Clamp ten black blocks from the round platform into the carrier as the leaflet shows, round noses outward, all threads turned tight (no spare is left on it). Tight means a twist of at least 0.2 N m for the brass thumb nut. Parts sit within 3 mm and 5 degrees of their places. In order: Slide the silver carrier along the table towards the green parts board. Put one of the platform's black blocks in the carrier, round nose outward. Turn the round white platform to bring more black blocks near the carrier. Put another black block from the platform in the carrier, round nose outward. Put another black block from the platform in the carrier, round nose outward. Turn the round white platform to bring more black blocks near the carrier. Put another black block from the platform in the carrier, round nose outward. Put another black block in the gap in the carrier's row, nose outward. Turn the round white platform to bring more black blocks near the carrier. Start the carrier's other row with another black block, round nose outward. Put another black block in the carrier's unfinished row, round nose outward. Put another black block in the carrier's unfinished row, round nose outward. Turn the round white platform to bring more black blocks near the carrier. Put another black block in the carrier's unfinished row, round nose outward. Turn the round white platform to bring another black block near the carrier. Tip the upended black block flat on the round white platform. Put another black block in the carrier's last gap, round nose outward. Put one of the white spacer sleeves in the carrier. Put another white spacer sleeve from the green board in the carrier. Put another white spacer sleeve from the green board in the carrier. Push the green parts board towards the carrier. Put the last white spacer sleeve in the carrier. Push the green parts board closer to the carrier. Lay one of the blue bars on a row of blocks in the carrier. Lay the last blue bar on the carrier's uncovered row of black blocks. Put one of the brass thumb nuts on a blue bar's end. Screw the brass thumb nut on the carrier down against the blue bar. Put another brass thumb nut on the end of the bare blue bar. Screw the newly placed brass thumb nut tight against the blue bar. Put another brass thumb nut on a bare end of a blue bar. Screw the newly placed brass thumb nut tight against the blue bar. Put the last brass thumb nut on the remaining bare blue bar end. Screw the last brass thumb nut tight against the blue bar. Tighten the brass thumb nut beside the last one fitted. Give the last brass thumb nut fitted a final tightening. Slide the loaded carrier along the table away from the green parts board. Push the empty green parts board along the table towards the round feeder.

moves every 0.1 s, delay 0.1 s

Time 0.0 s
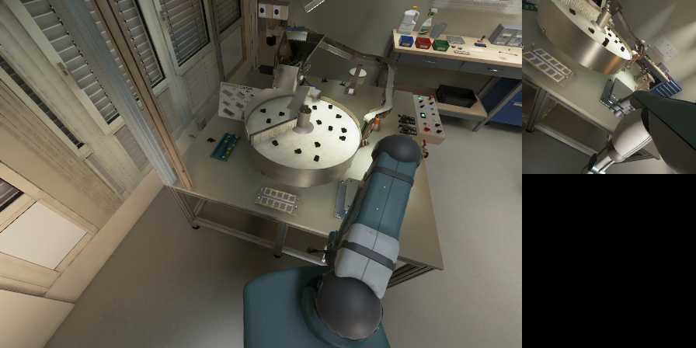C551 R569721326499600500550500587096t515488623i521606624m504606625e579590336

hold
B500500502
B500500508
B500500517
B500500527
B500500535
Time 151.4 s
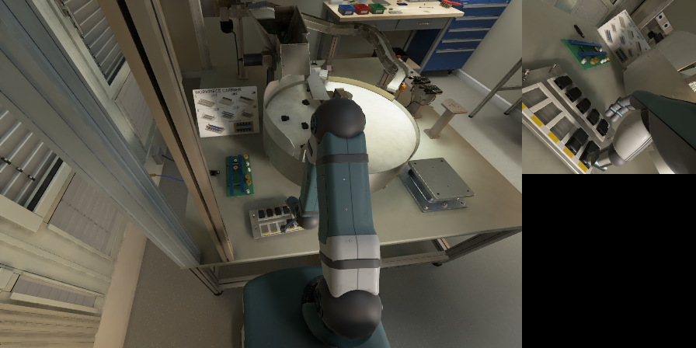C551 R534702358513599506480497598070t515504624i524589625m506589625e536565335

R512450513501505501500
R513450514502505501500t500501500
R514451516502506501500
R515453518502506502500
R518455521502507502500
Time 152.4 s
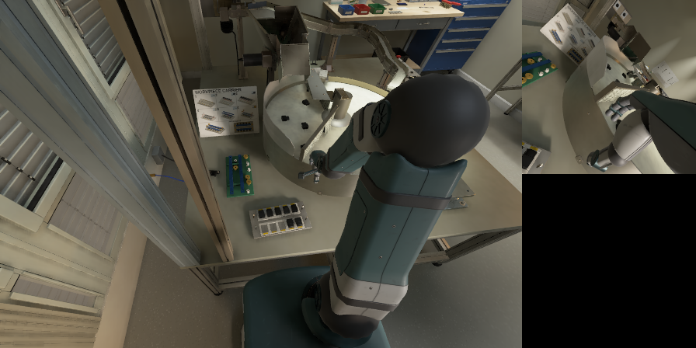C551 R553657381508599512506487599070t515504624i524589625m506589625e543535297

R534492539505510503500
R533497537506509503500
R527500530505508502500
R519501521504505502500
R510500510
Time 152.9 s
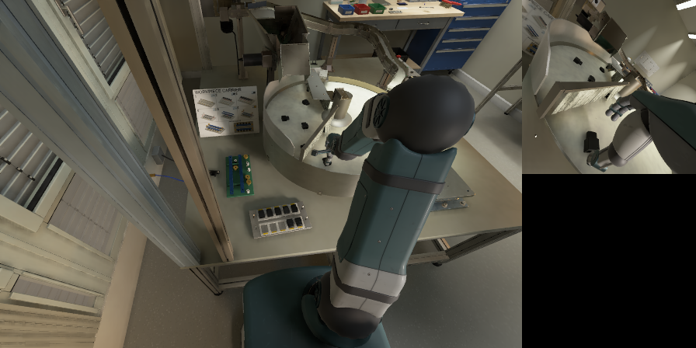C551 R569654400505598519524480595070t515504624i524589625m506589625e548540305

R504500503501501500500
hold
hold
R495507506500498500500
R490515511500497500500
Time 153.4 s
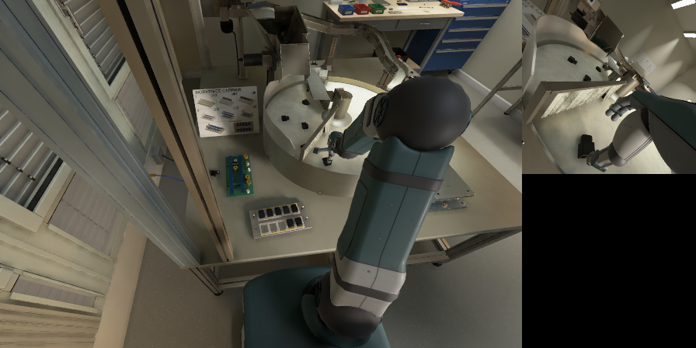C551 R570654402505598520525479595070t515504624i524589625m506589625e550541307

R490521512500497500500
R494522508
R500517503
R506510501501501500500
R512504499500502500500
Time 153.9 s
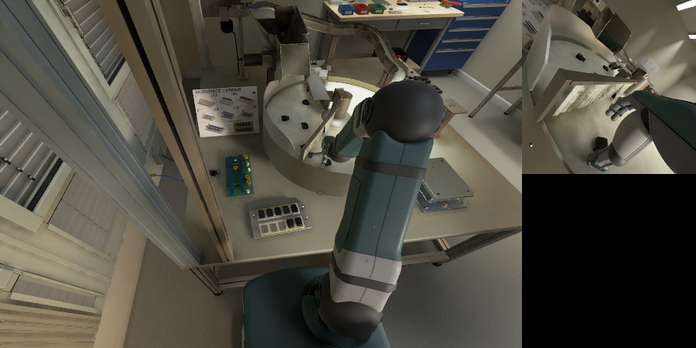C551 R567663406505598520522479595070t515504624i524589625m506589625e550547316

R516501497500503500500
R517500497500504500500
R518500499500504500500
R518500502500503500500
R517500505500503500500
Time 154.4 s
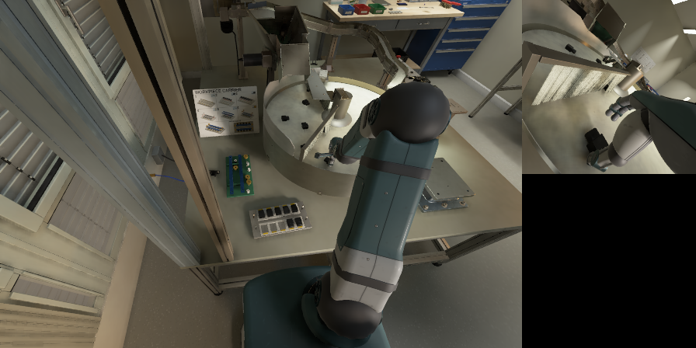C551 R576664405506598520528479594070t515504624i524589625m506589625e553548316

R517500507
R516500509500502500500
R513499512
R510499514500501500500
R508500516
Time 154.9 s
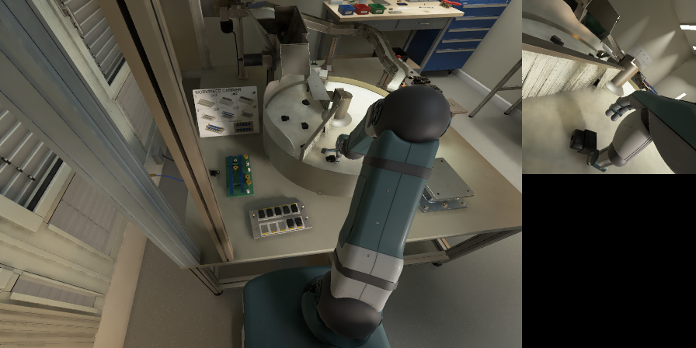C551 R583664410506598520531479593070t515504624i524589625m506589625e556550318

R505500517
R501500517501499500500
R498500516
R497499514500499500500
R497498510500499500500
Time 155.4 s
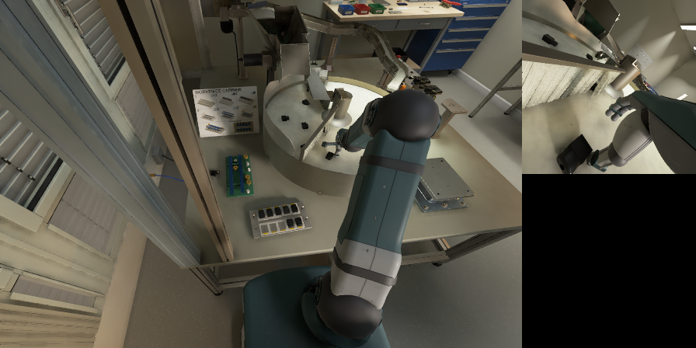C551 R585664419506598520531479593070t515504624i524589625m506589625e557554322

R499492505
R501487500
R498487495499501502500
R493491489498503505500
R485494482497505508500
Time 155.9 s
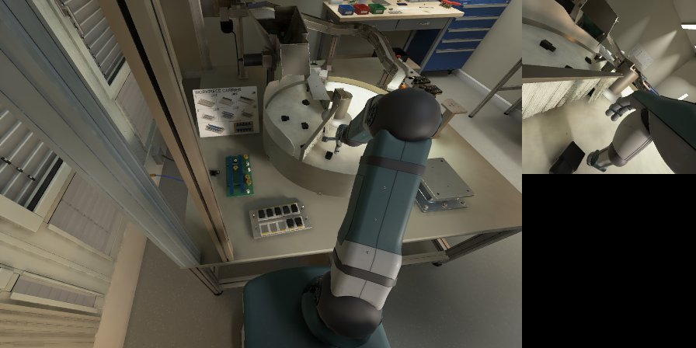C551 R584660419504598519532481593070t515504624i524589625m506589625e557553321

R481497477496507511500
R482499479495507510500
R487500485496505507500
R493501492498503504500
hold
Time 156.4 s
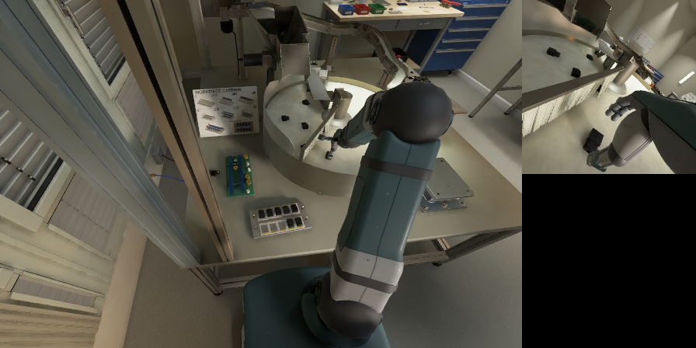C551 R575658409491599513543492590070t515504624i524589625m506589625e553547316

R499500500
hold
R500501500t500506500i500494500m500494500
R499508499499499499500m500490500
R499516499499498498500i500494500m500495500
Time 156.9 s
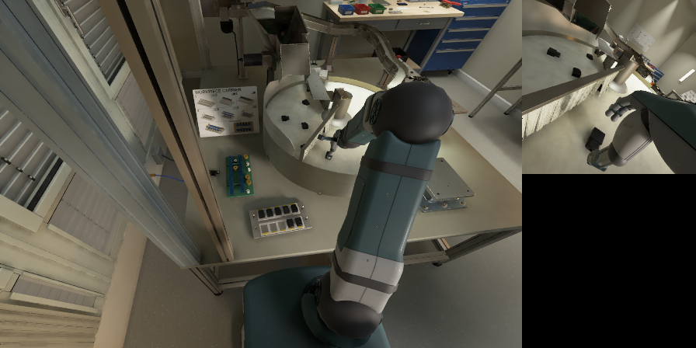C551 R575659409491599513544492590065t515507624i524586625m506587625e553547315

R499518500t500505500i500494500m500495500
R500515500t500501500i500499500m500499500
R500509499500500500500t500505500i500498500m500497499
Rt500503500i500499500m500498500
Rt500503500i500497500m500498500
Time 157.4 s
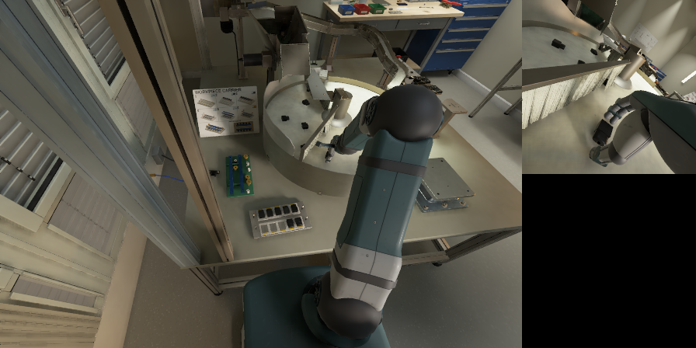C551 R575666409492599512542493590053t515513624i524581625m506580625e554550319

Rt500499500i500500501m500501500
Rt500505500i500495500m500495500
Rt500511500i500488500m500488500
Rt500512500
Rt499500500i500499500m500499500
Rt500504499i500500499m500500499
